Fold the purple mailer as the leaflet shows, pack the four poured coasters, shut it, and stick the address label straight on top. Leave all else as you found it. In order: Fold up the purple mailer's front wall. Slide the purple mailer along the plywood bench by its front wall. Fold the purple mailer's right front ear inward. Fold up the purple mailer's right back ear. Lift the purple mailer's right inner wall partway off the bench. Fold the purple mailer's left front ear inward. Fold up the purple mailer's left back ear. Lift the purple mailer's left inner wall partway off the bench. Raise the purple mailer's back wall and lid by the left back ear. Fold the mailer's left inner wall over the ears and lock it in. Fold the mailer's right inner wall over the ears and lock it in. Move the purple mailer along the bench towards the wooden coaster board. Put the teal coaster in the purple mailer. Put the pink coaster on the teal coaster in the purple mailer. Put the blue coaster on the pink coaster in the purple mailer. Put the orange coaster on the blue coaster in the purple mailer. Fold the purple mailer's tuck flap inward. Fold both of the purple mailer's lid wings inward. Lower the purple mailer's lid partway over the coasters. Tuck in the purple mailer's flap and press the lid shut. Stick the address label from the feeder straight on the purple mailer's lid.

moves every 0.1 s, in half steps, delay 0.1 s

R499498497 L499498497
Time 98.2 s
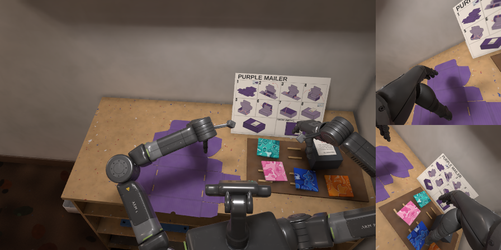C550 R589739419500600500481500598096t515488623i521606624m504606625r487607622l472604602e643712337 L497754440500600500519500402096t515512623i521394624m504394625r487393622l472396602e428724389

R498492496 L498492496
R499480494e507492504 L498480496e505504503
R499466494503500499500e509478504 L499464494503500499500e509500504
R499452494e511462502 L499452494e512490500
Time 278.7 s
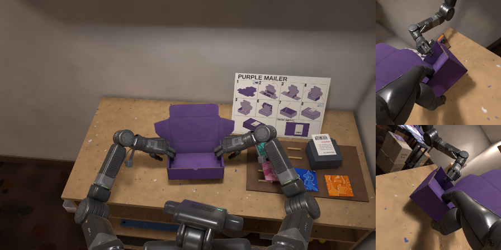C550 R522783437476596514403476498041t515521625i524578625m506577625r490540561l478540555e582766367 L456784439524596513403524504042t515479624i523422625m506422625r490460561l478460554e393764369

R504482498i500501501m501503501r500500502l500500502 L497482498i500499501m500498501r500500502
R501496498i501496501m501497501r500500502l500500502 Li501505501m500504501r500500502l501500502
Rm500496501r500500502
Rt500499500r500500502
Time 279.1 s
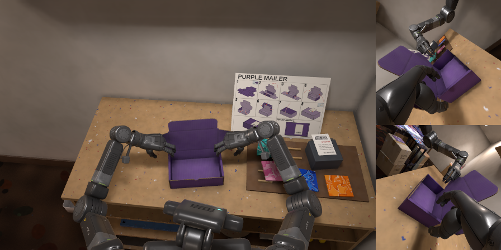C550 R523778437476596513403476498063t515509624i524587625m506588625r490540564l478539558e583764368 L455778439524596513403524504064t515491624i523413625m506412625r490460565l478461559e393762370

hold
hold
R500496496
R500494493
hold
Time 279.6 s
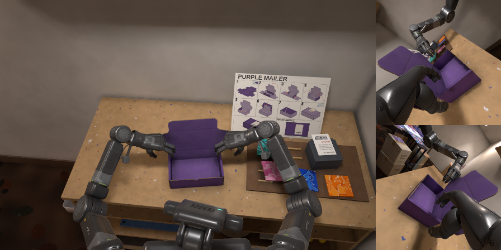C550 R523778437476596513403476498062t515508624i524586625m506585625r490540566l478539559e583764367 L455779439524596513403524504062t515492624i524415625m506414625r490460566l479461560e393762370

L499498497
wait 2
Lt500501500i500499500
Lt500509500i500489498m500495500r500500503
Lt499524497i499473493m499481497r499496520l501501509
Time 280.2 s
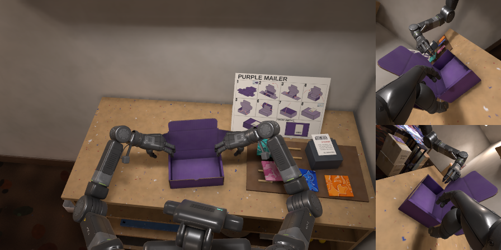C550 R523778437476596513403476498062t515508624i524586625m506585625r490540566l478539559e584764367 L455779439524596513403524504063t515492624i524414625m506414625r490460566l479461560e393762370

Lt499535489i497468489m499466490r496464546l498486536
Lt499532485i497472487m498467486r495425539l493446542
Lt501521485i498481488r498422516l490419515
Lt501509491m499488492r501447492l492431486
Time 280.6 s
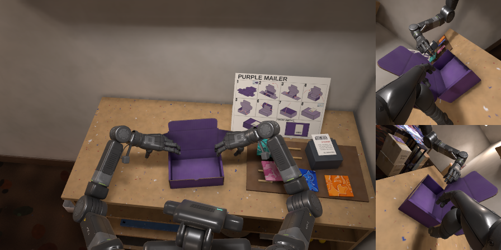C550 R523778437476596513403476498062t515508624i524586625m506585625r490540566l478539559e584764367 L455779439524596513403524504096t514530613i521377612m505378614r485406616l474427606e393762370

Lr502479491l497467479
Lt500501499r501491495
Ri500501500 Ll500497496
Rt500491500i500511498m500506499r500500503l501499501 Ll500498498
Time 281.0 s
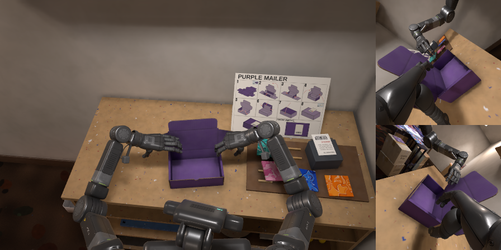C550 R523778437476596513403476498062t515508624i524586625m506585625r490540566l478539559e584764367 L455779439524596513403524504096t515536607i521370607m504370608r487370605l469376585e393762370

Rt499476497i499527493m500518497r499505523l501499512
Rt499465489i497532489m499530492r496537546l498513536
Rt501467484i497528487m498535486r496575538l493553542
Rt501479485i498519488r498577514l490581513
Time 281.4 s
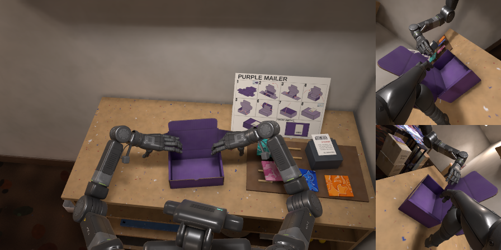C550 R523778437476596513403476498096t514479619i522616617m505610620r487560606l478544588e584764367 L455779439524596513403524504096t515536607i521370607m504370608r487369605l469375583e393762370

Rm499514491r502548494l492565490
Rt500497496r502517493l498530483
Ri500501499r501510494l501509491
R509498494498506499500t500504504i500494505m500495505r500499503l503495505 L497494493499494502500t500496504i500504504m500504504r500505504l502504505
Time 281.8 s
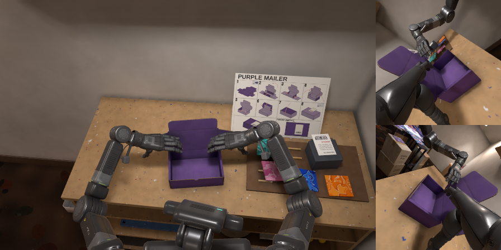C550 R523778437476596513403476498096t515464606i521630607m504630609r488625608l469620589e584764367 L455779439524596513403524504096t515536607i521370607m504370608r487369605l469375583e393762370

R528498487493520496500t500510508i500488509m500489509r500491508l502492508 L489486481495480504500t500490508i500510508m500510508r500511509l503509510
R546498480491532492500t500512509i500487510m500488510r500489509l501491509 L481476466492470505500t500488509i500512510m500512510r500513510l502510511
R554498475489536491500t500511507i500489508m500489508r500493505 L478472460490464505500t500490507i500513509m500512509r500513509l501511510
R554498475489538491500i500495503m500494503r500496503 L478472460490462505500t500494504i500513508m500512508r500513508l500512509
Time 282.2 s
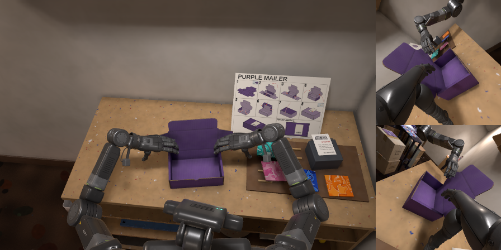C550 R530778434481597512403480513096t515474615i521618617m504619618r488618615l472612597e588764364 L452776435520597512403521489096t515526615i521381616m504380617r487381614l471385594e388762367

R553498477488538492500t500504503i500496502m500496502r500497502 L478472464491462506500t500496502i500513507m500513506r500512506l500511507
R552498479488538492500i500499500m500499500 L478472464490464505500t500496502i500511505m500513504r500512503l500510506
R555500478489538491500t500496498i500497502m500498501 L478472464490462505500t500495503i500511503m500511502r500511501l500509505e461478475
R555498478489538491500i500500501m500500501 L478472464490462505500t500492504i500509501m500510501r500512500l500511504
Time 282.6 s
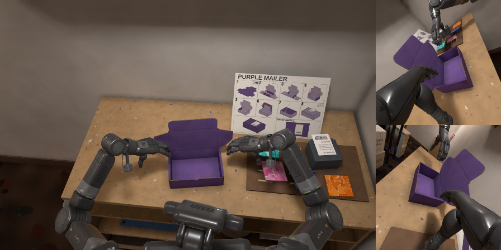C550 R541778430490599508409487540096t515480619i521613619m504614621r488615617l471611598e597764356 L447771428513599510409516463096t515519619i521397625m504397625r487397621l472401605e380761361

R553500477489538491500t500502500i500502499m500501500 L479472463490464505500t500492504i500510500m500512500r500512500l500510503
R550500485491538492500t500508503i500499500m500499500 L482476469491470506500t500489503i500512500m500512500r500512500l500509502
R542500501492538495500t500502501i500499500m500499500 L489486481495482504500t500489502i500512500m500512500r500512500l500510501
R535500520495540497500t501500500i500498501m500499500 Lt500488501i500512500m500512500r500512500l500512500
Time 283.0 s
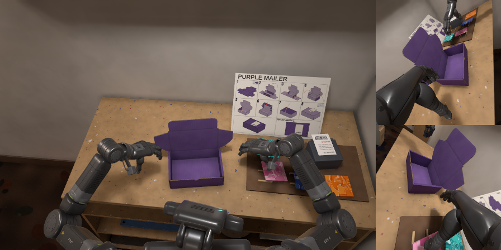C550 R552778426497600503423496564096t515482619i521613620m504613621r488614617l471611598e604761348 L443766421507600506419509442082t515509624i521412625m504412625r488413621l472414609e373757356

R526500533498540499500t500505502i500495502m500497501 Lt500491500i500512500m500512500r500512500
R523502539500540500500t500497499i500501500m500501500 Lt500492499i500510500m500510500r500505500l500503500
R521500542500540500500t500499500 Lt500491500i500505500m500505500r500504500l500501500
R522500543501540498500 Lt500490500i500503500m500503500
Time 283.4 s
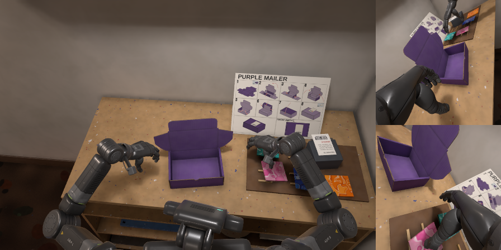C550 R557779433498600502444497583096t515481619i521611621m504612622r488614617l471611598e605761348 L443766421507600506420509441054t515495625i521426625m504426625r488425622l472424609e372756356

R523500541501540498500 Lt500489500
R523500541501542498500 Lt500489500
R522502540500542500500 Lt500497500i500502500m500501500
R522500543501540498500 Lt500499500i501500500
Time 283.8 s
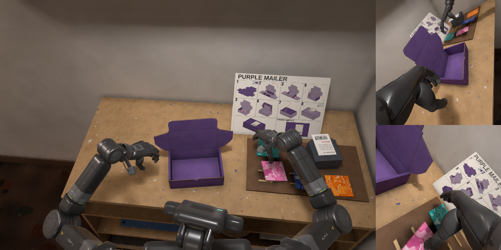C550 R563780443499600502473498596096t515481619i521613620m504614621r488614617l471611598e601761353 L443766421507600506420509441039t515482625i521428625m504428625r488427622l472425609e372756356

R521500542501540498500 Lt500497500i500501500
R522500543501540498500 Li500499500
R522502543502540501500 Lm500499500
R523502541502540501500
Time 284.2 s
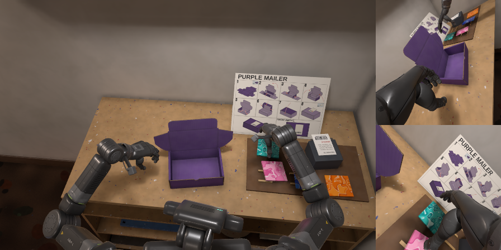C550 R567780451500600502498498600096t515481619i521613620m504614621r488614617l471611598e598761358 L443766421507600506420509441036t515480625i521428625m504428625r488427622l472425609e372756356

R523500541501540498500
R518500535501534498500
R509498520501520498500
hold
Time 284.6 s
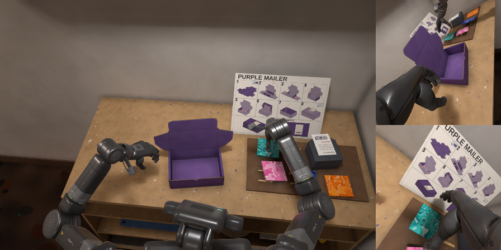C550 R571781459500600502523498597096t515481619i521613620m504614621r488614617l471611598e592760364 L443766421507600506420509441037t515479625i521428625m504427625r488427622l472425609e372756356

hold
hold
R501526498500500500500e504506493
R501556498
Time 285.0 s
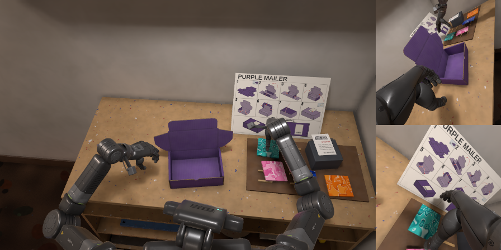C550 R571782459500600503524497597096t515481619i521613620m504614621r488614617l471611598e591760364 L443766421507600506420509441037t515479625i521428625m504427625r488427622l472425609e372756356

R499574497
R498568496
R499554497
R499540497
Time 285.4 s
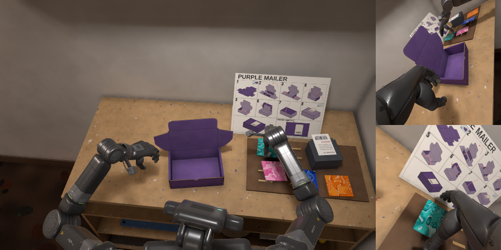C550 R571795459500600502524498597096t515481619i521613620m504614621r488614617l471611598e591764362 L443766421507600506420509441037t515479625i521428625m504427625r488427622l472425609e372756356

R499530497
R499526497
R501516498
hold
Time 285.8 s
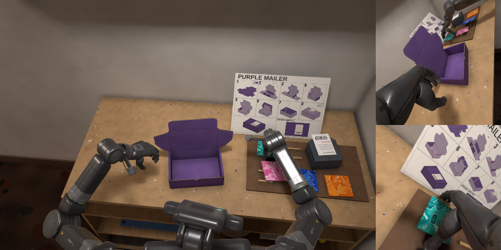C550 R571802459500600502524498597096t515481619i521613620m504614621r488614617l471611598e590767360 L443766421507600506420509441037t515479625i521428625m504427625r488427622l472425609e372756356

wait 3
Rt500502502i500497502m500497502r500498502l500498502
R498498499t500508504i500491504m500491504r500492504l501493505
Rt500512505i500487505m500487504r500488504l501490506
Rt500512503i500488503m500488502r500487502l501489506
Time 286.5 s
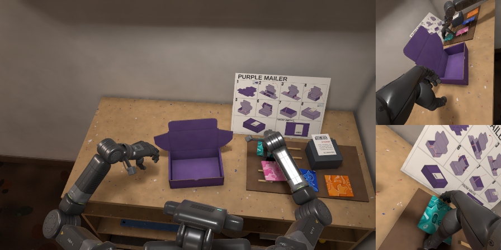C550 R571802459500600502524498597096t515483621i521609622m504610624r488611619l472608600e590768360 L443766421507600506420509441037t515479625i521428625m504427625r488427622l472425609e372756356

R500496500t500510501i500494501m500489500r500493501l500492504
Rt500498500i500497501m500501500r500494500l500496502
Rt500505502i500496502m500501501r500499500
Rt499513503i500493502m500499500r500499500
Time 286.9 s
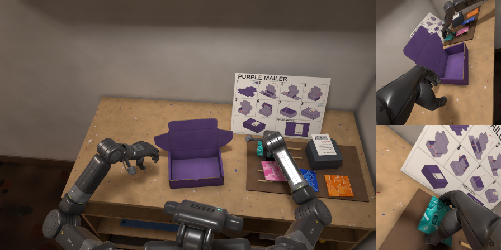C550 R571802459500600502524498597096t516489623i521601625m504600625r488600621l472597606e590768360 L443766421507600506420509441037t515479625i521428625m504427625r488427622l472425609e372756356

Rt499517503i500492501m500496500r500499500
Rt500518504i500488501m500494500
Rt500518504m500493500r500497501l500497502
hold
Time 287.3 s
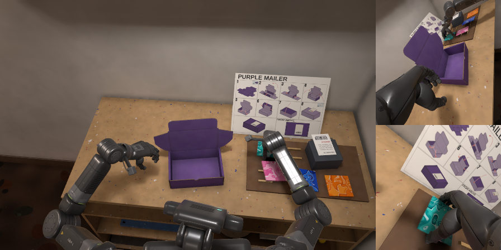C550 R571802459500600502524498597094t515490624i521600625m504600625r488601621l472597606e590768360 L443766421507600506420509441037t515479625i521428625m504427625r488427622l472425609e372756356

R499494497t500518503m500495500
R499486497
R499472497
R501454498
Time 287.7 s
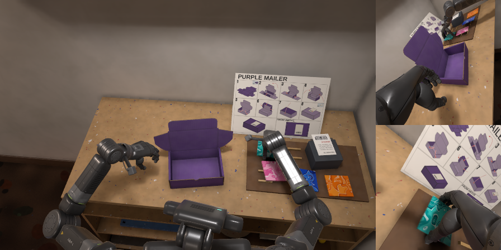C550 R571801459500600502524498597094t515490624i521599625m504600625r488600622l472593608e590767360 L443766421507600506420509441037t515479625i521428625m504427625r488427622l472425609e372756356

R497442493501494498500
R492436483501486498500
R486448470500474500500
R480466461500466500500
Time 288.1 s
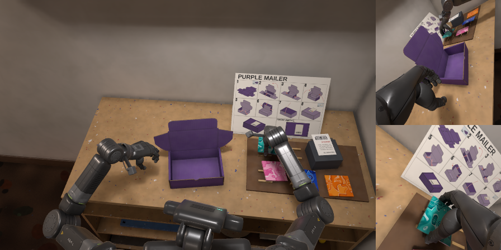C550 R570791458501600503520497598094t515490624i521599625m504600625r488600622l472593608e592764361 L443766421507600506420509441037t515479625i521428625m504427625r488427622l472425609e372756356

R479480455500460500500
R477484454500460500500r500499500
R479482455499460502500e532488473
R477484454499460502500
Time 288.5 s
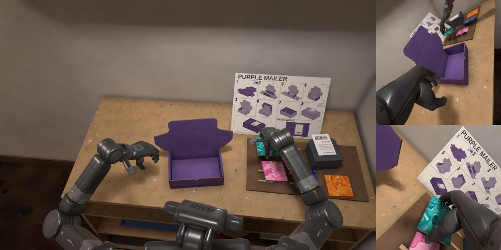C550 R566786450500600503494497600094t515490624i521599625m504600625r488600622l472593608e598763356 L443766421507600506420509441037t515479625i521428625m504427625r488427622l472425609e372756356

R477482454500460500500
R477482454500458500500
R477482454499460502500
R479484455499460502500
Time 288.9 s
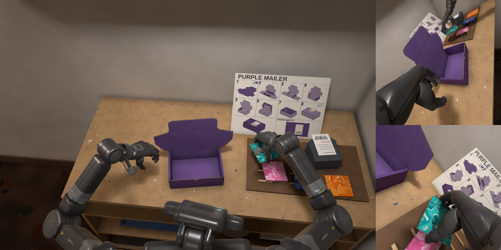C550 R561783441500600503466497594094t515490624i521599625m504600625r488600621l472593608e603761351 L443766421507600506420509441037t515479625i521428625m504427625r488427622l472425609e372756356

R477484454500460500500
R477482454500458500500
R477482454500460500500
R478482457499460502500
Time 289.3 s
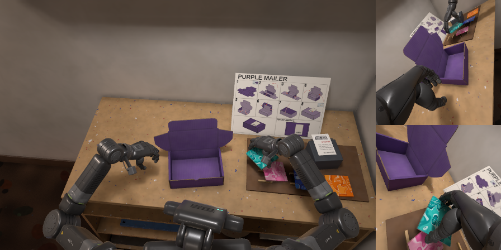C550 R556780431498600503438497579094t515490624i521599625m504600625r488600621l472593608e606759347 L443766421507600506420509441037t515479625i521428625m504427625r488427622l472425609e372756356

R469486463499460502500
R454490475500460500500
R439492487498460499500
R435492494498460499500
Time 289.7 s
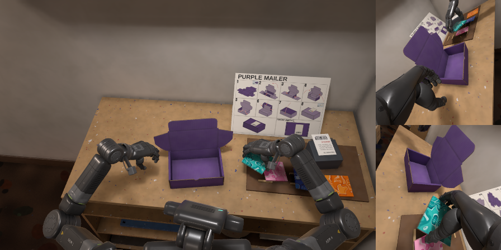C550 R550778425498600502421497561094t515490624i521599625m504600625r488600621l472593608e606759348 L443766421507600506420509441037t515479625i521428625m504427625r488427622l472425609e373756356

R431494496500460500500
R434494495500460500500
R434494495500460500500
R434494495500460500500
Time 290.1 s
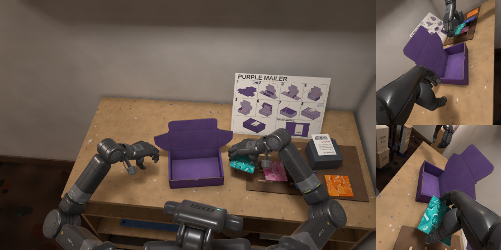C550 R537778425498600501407497537094t515490624i521599625m504600625r488600621l472593608e598761358 L443766421507600506420509441037t515479625i521428625m504427625r488427622l472425609e372756356

R422498499502466501500
R405500503502474501500
R394504505500480500500
R389504507500482500500
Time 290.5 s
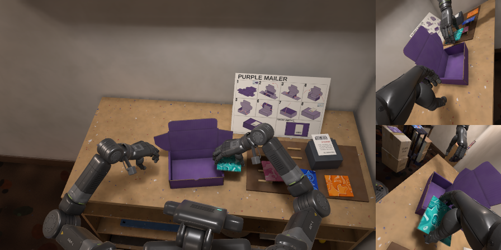C550 R521778425497600501401497513094t515490624i521599625m504600625r488600621l472593608e587761367 L443766421507600506420509441037t515479625i521428625m504427625r488427622l472425609e372756356

R386504507500482500500
R384504506502482501500
R416502505502486501500
R460500500
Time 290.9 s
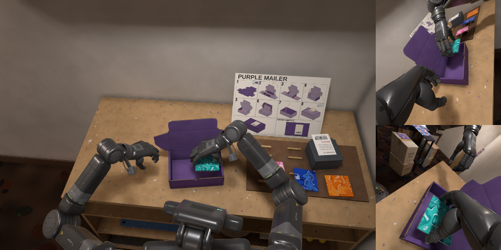C550 R498779427498600500400498500094t515490624i521599625m504600625r488600621l472593608e570761376 L443766421507600506420509441037t515479625i521428625m504427625r488427622l472425609e372756356

hold
hold
hold
hold
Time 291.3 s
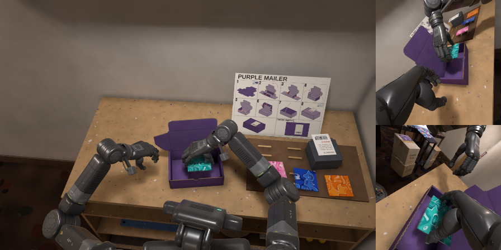C550 R493780427497600500400497497094t515490624i521599625m504600625r488600621l472593608e566760378 L443766421507600506420509441037t515479625i521428625m504427625r488427622l472425609e372756356

R500502500t499517504m500494501r501498500
R491522503
R481546507
R481564507
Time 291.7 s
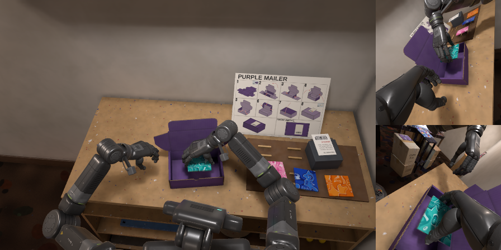C550 R492781428497600500400497497095t515489623i521599625m504600626r488600621l472593608e565761378 L443766421507600506420509441037t515479625i521428625m504427625r488427622l472425609e372756356

R490568505
R497572501
R501570498
R502552497
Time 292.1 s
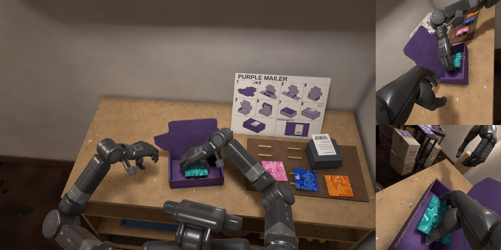C550 R489796429497600500400497497095t515489623i521599625m504600626r488600621l472593608e562766376 L442766421507600506420509441037t515479625i521428625m504427625r488427622l472425609e372756356

R502530497
R501514498t500518504i500491501r500498500
R502512497
R501508498
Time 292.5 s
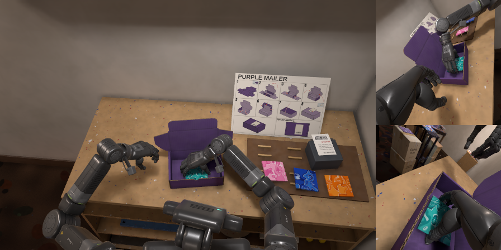C550 R489804429497600500400497497095t515490623i521599625m504600626r488600621l472593608e562770374 L443766421507600506420509441037t515479625i521428625m504427625r488427622l472425609e372756356

R503502499
hold
hold
Rt500509502i500495501m500497500r500499500
Rt499500500i500499500m500499500r500499500
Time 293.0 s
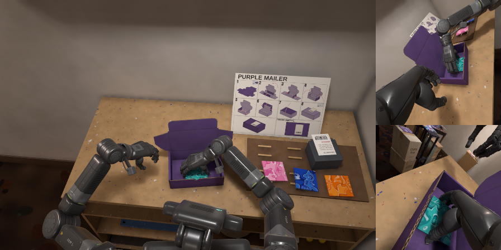C550 R489805429497600500400497497095t515490624i521599625m505600626r488600621l472593608e561770374 L442766421507600506420509441037t515479625i521428625m504427625r488427622l472425609e372756356

Rt500499500i500501500m500501500r500501500l500501500
Rt500499499i500502500m500502500r500502500l500502499
Rt500499499i500503500m500503500r500503500l500502499
Rt500498499i500503500m500504500r500503500l500503499
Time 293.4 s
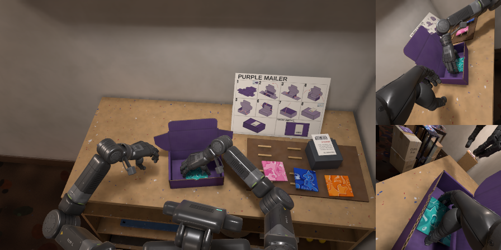C550 R489805429497600500400497497096t515488623i521601624m505601626r488601621l472594607e562770374 L443766421507600506420509441037t515479625i521428625m504427625r488427622l472425609e372756356

Rt500493497i500510497m499510498r500510498l500507497
Rt500491495i500510495m499514494r500511496l500512493
Rt500494496i500507496m499509495r499508497l500514491
Rt500499499m500503498l499511493
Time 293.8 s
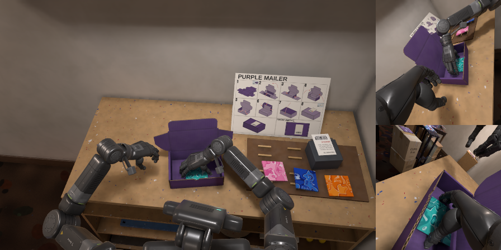C550 R489805429497600500400497497096t515481620i521610622m504611623r488611619l473600605e562770373 L443766421507600506420509441037t515479625i521428625m504427625r488427622l472425609e372756356

Rt502501501l499508494
Rt501501501m500499501l499504497
Rt500499499l499503498
Rt498500499
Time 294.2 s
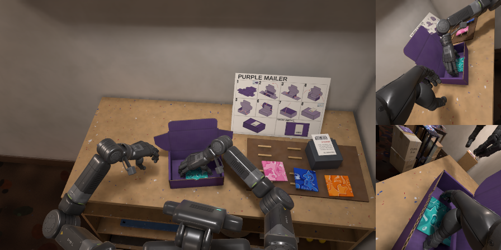C550 R489805429497600500400497497096t517481620i521613620m504614621r487614618l473609599e562770374 L443766421507600506420509441037t515479625i521428625m504427625r488427622l472425609e372756356

hold
hold
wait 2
R501490498
R501474498
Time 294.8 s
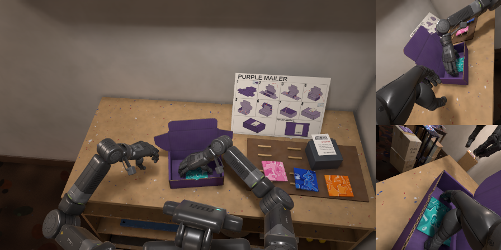C550 R489805429497600500400497497096t515481619i521613620m504614621r487614618l472611597e562770374 L443766421507600506420509441037t515479625i521428625m504427625r488427622l472425609e372756356

R501446498
R502414497e509462520
R512396493
R528392490
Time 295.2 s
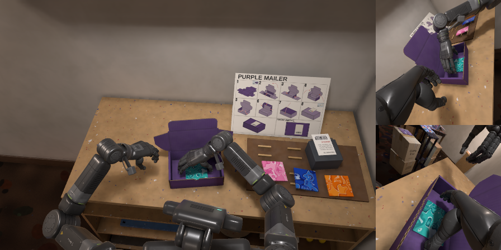C550 R489796429497600500400497497096t515481619i521613620m504614621r487614618l472611597e562767376 L443766421507600506420509441037t515479625i521428625m504427625r488427622l472425609e372756356

R554416487498504499500
R586450489497508501500
R607482488499512502500
R616492489498514503500
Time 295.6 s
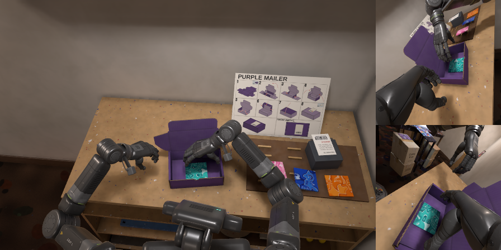C550 R501779427497600500400497501096t515481619i521613620m504614621r487614618l472611597e575761374 L442766421507600506420509441037t515479625i521428625m504427625r488427622l472425609e372756356

R615492488497516501500
R611490491497516501500
R604494494497522501500
R592498498496530502500
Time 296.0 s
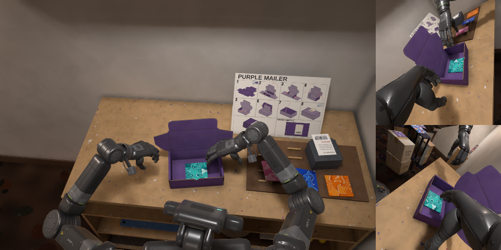C550 R522778425496600499401496511096t515481619i521613620m504614621r487614618l472611597e586761367 L443766421507600506420509441037t515479625i521428625m504427625r488427622l472425609e372756356

R584500499495536504500
R578500501495538504500
R577500502497540505500
R575502501498540503500
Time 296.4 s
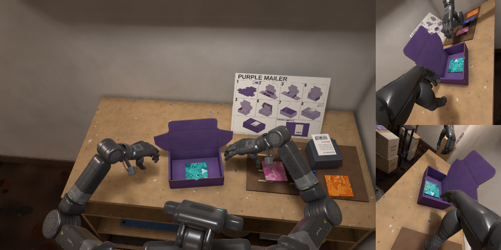C550 R539778425493600498406494534096t515481619i521613620m504614621r487614618l472611597e597761357 L443766421507600506420509441037t515479625i521428625m504427625r488427622l472425609e372756356

R571502501496540502500e542488453
R558502502496538502500e536488459
R547502502495538504500
R535502501495538504500
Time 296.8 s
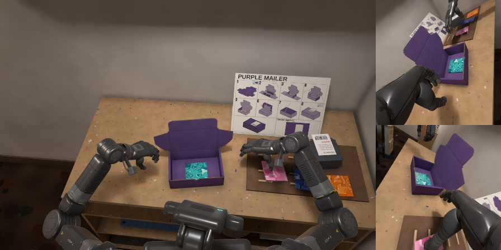C550 R553778426490599498419493559096t515481619i521613620m504614621r487614618l472611597e606759348 L443766421507600506420509441037t515479625i521428625m504427625r488427622l472425609e372756356

R532500502496540502500
R531502501498540503500
R531502501498540503500
R531502501495540504500
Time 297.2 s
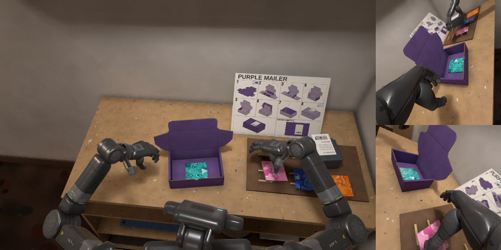C550 R560779426486599498439493579096t515481619i521613620m504614621r487614618l472611597e610759341 L443766421507600506420509441037t515479625i521428625m504427625r488427622l472425609e373756356

R532500502495540504500
R532500502498540503500
R532502502498538503500
R531502501496538502500
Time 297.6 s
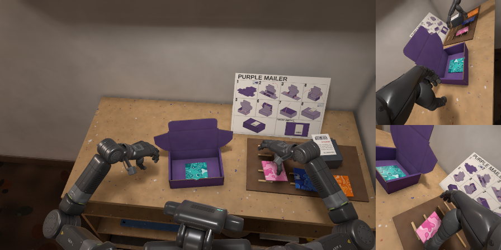C550 R567780427483599500463494593096t515481619i521613620m504614621r487614618l472611597e613757336 L443766421507600506420509441037t515479625i521428625m504427625r488427622l472425609e373756356

R531502501495540504500
R531500501496540502500
R525500502498532503500
hold
